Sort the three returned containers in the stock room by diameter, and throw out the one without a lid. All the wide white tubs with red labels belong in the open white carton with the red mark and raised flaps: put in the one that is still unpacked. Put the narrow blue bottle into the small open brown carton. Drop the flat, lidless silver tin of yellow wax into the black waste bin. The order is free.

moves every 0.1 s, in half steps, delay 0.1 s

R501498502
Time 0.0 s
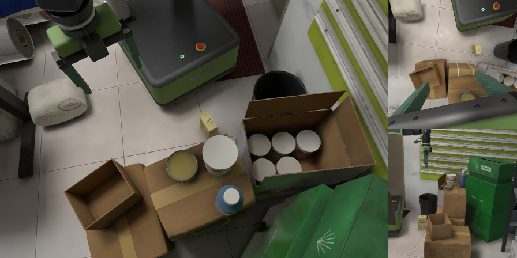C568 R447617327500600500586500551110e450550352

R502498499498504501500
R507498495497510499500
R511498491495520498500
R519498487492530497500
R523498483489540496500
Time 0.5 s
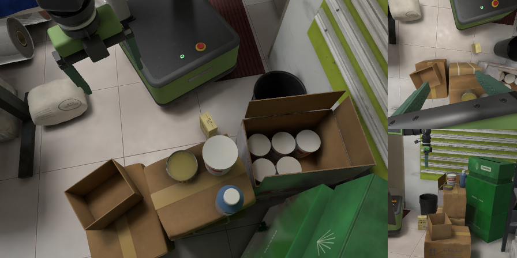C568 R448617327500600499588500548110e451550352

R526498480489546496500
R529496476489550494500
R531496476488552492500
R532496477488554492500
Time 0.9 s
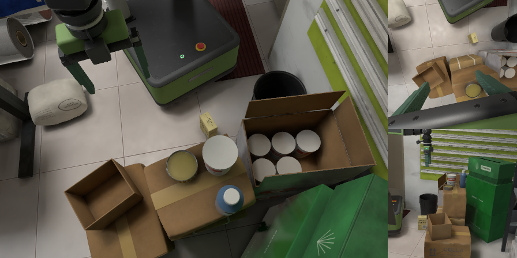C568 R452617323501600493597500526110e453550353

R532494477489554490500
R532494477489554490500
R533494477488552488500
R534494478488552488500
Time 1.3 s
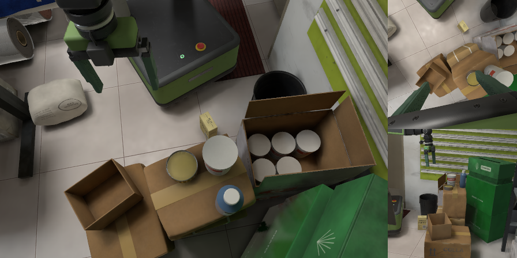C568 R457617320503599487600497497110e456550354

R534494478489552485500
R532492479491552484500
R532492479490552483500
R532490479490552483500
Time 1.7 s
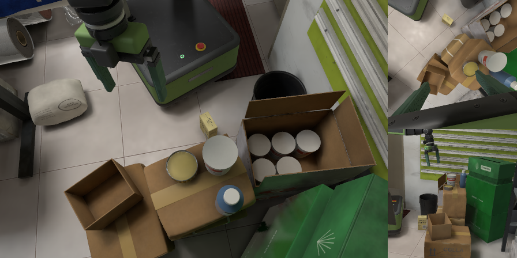C568 R462616316505598480594489469110e460550355

R534490478490552483500
R533490481492552482500
R533490481491550480500
R533488481493550479500
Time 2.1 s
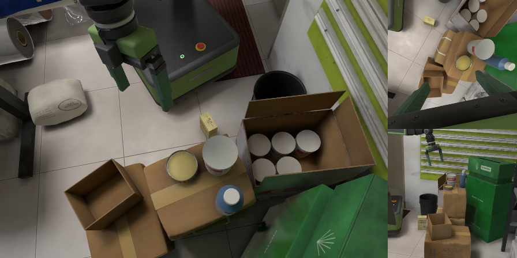C568 R467615312507596473580478444110e463550356

R533488481492550477500
R534488483492550477500
R534488483492550477500
R534486483493548475500
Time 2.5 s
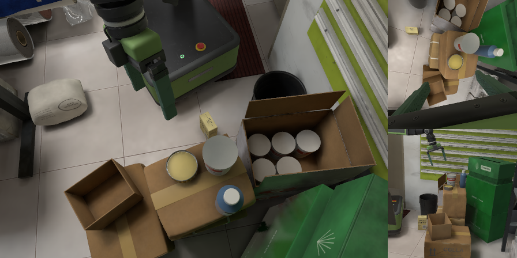C568 R473613309510594467559467426110e465550357

R534486483493548475500
R534486483495548474500
R535486485495548474500
R535484485496548471500
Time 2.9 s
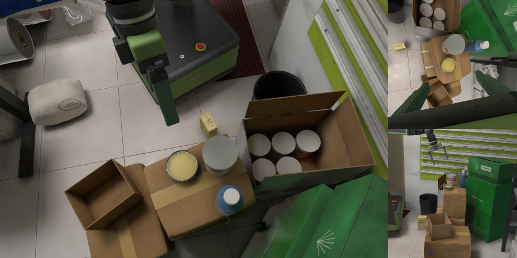C568 R478611306513591461532459415110e468550358

R533484485496548471500
R533484485495546469500
R534484487497546469500
R534482487497544469500
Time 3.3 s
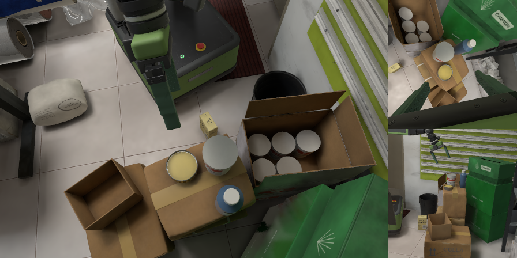C568 R483609304516588455502454411110e471550359

R534482487497544469500
R534482487499544468500
R532482488498544466500
R533482490500544465500
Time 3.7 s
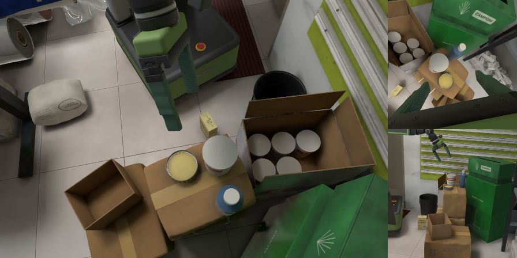C568 R489607301519584450473455415110e474550360

R533480490500544465500
R533480490500542465500
R533480490500542465500
R533480490501540462500
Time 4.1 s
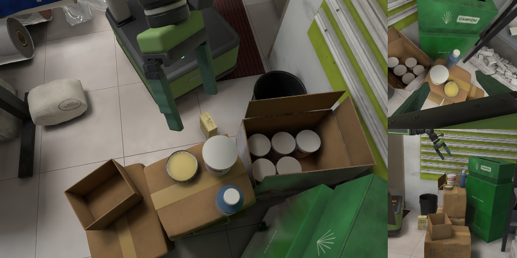C568 R494604299522580445445463425110e476550362

R533480490501540462500
R532480493503540462500
R532480493503540462500
R530480493504536463500
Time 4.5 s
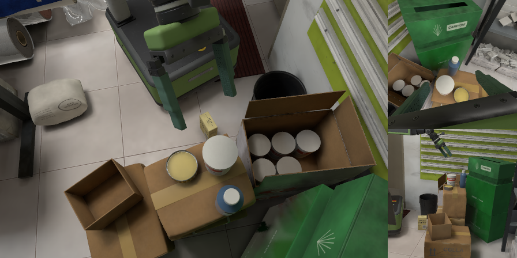C568 R499601298524576440424477439110e479550363

R528480494503532466500
R523482497502528471500
R516486497501522478500
R511490500500514485500
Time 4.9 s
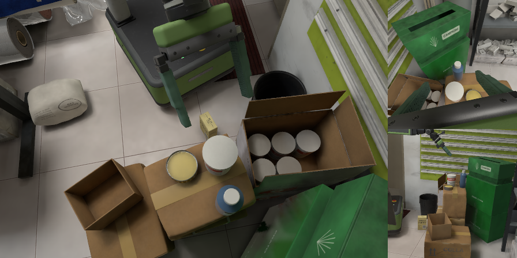C568 R503599297527572436411494455110e481550364

hold
hold
hold
hold
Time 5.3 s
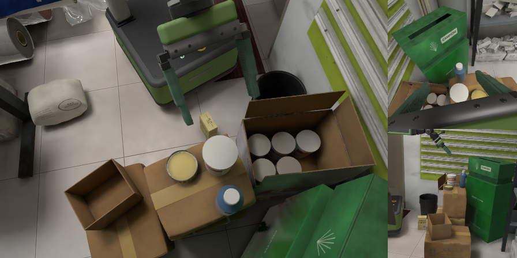C568 R504598296528571435408500461110e482550365

R501498502500500500500
hold
R501502502
R500512500e499512498
R500526500e499526498
R500542500e499542498
R501556502e501552497
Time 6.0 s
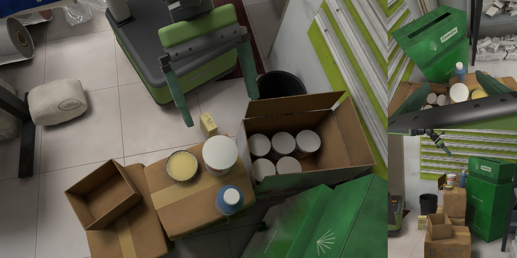C568 R505600296528571435408500461110e482552365

R501570502e504560494
R501572502e504562494
R501572502e502562495
R499568503e501562497
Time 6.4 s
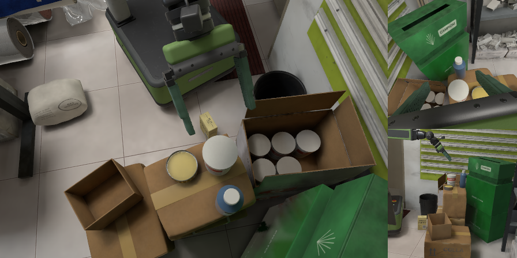C568 R505610296527572436408500461110e482561364

R499568503e501562497
R499566503e499562498
R500566500e499562498
R500566500e501562497
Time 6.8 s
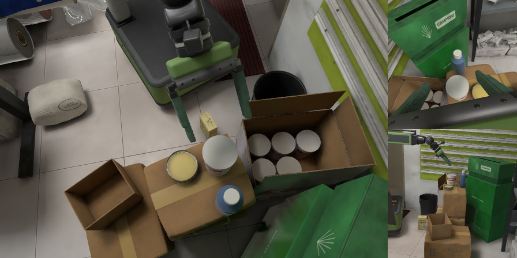C568 R505619296527572436408500461110e482571364

R500568500e501562497
R501566502e499562498
R501566502e500562500
R501560502e499562503
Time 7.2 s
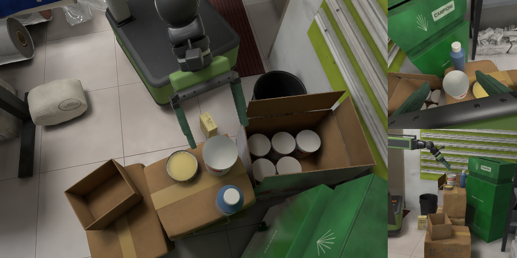C568 R505630296527572436408500461110e482581364

R501550502e498558505
R501534502e498542505
hold
hold
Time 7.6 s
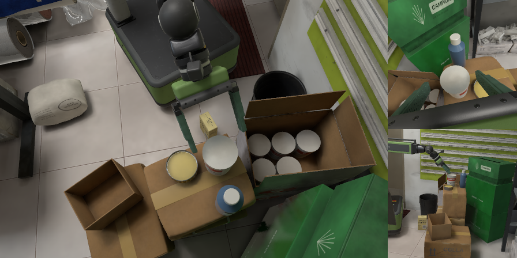C568 R505637296528571435408500461110e482590365

R498500501
hold
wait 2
R501510497505500502500
R501520493513500505500
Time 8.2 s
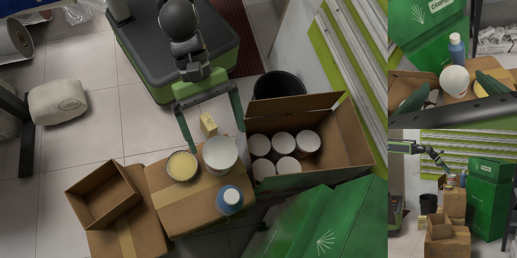C568 R505638296528571435408500461110e482591365

R501536487522500510500
R503548481530500513500
R503554477538500516500
R505556476540500517500
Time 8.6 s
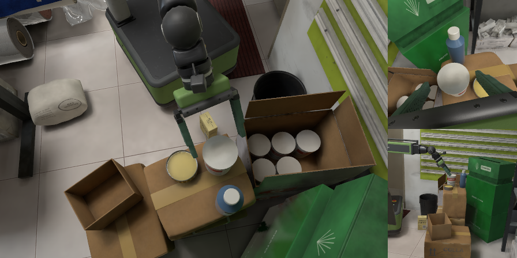C568 R505643294525578442408500460110e484591358

R504550479539500518500
R505540482535500515500
R505528487527500512500
R505520491521500508500
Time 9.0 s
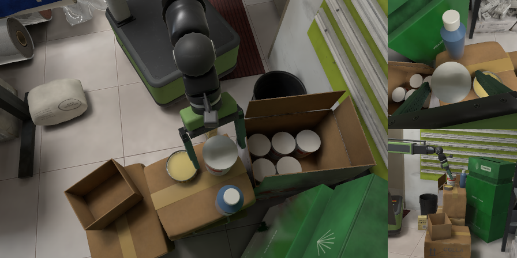C568 R505651291517590460408500460110e489591343

R503510497513500505500
hold
hold
R500500500
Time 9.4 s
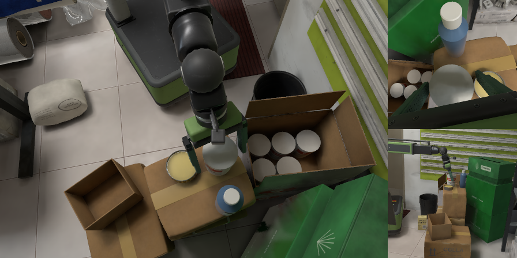C568 R506654290514594468408500460110e492591336

hold
hold
R500498500500500500468
hold
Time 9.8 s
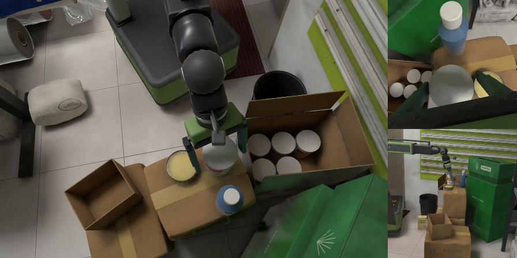C568 R506654289514594469408500460110e492591335

hold
hold
hold
hold
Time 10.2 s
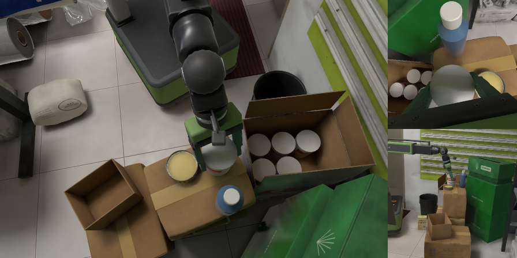C568 R506654289514594469408500460083e492591335

R501498502500500500494
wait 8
R499492503
R499480503e501482502
R499466503e501468502
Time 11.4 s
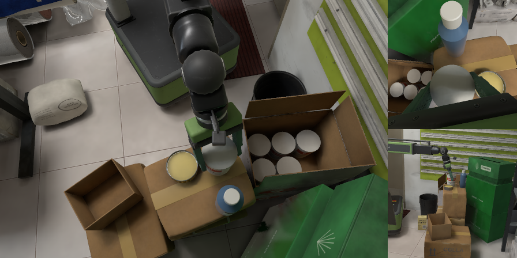C568 R506654289514594469408500460083e492591335

R499458503e501460502
R499460503e501466502
Re501480502
hold
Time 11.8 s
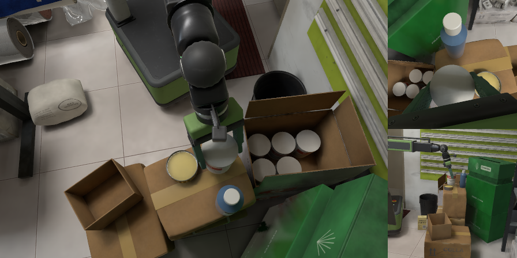C568 R506648290514594469408500460083e492586335

R501494502
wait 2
R519496505500498500500
R543496507500494500500
R575498511500490500500
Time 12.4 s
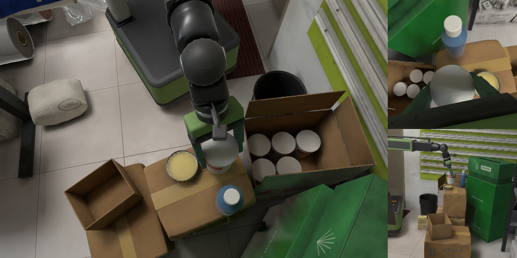C568 R507647290514594469408500460083e492584335

R600498515498484501500
R623498520498480501500
R638498526500478500500
R645496532500478500500
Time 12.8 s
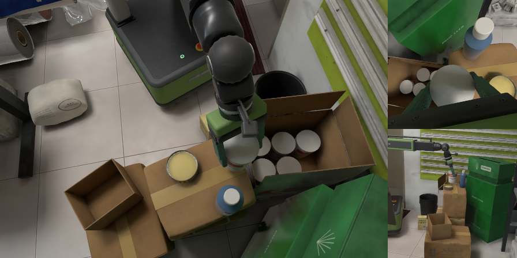C568 R520647291516594469411500454083e503584336

R648496538499478498500
R647496542499476498500
R645498546499476498500
R635498548500478500500
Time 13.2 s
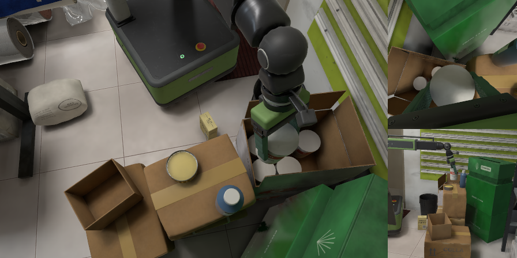C568 R543647296519594472418499443083e521584338

R620498545500480500500
R597498541500484500500
R573498531501488497500
R545498522
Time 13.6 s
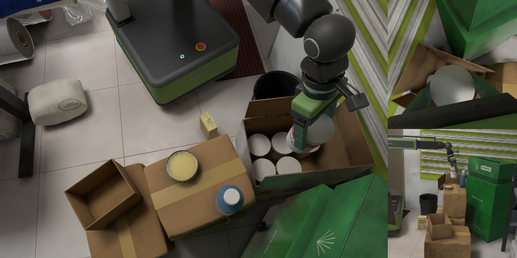C568 R563647303522594474425499434083e536584342

hold
hold
hold
hold
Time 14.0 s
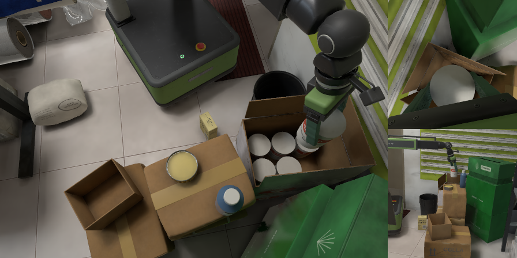C568 R569647305523594475427500432083e540584344

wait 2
R499500503
R499506503e499512503
R499518503e499524503
R500532500e499536503
R500546500e502546499
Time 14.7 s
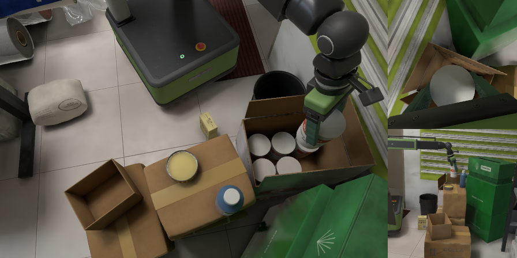C568 R569648305524594475427500432083e540585344

R498558501e504554498
R499568503e505560496
R499570503e505562498
R499568503e504562498
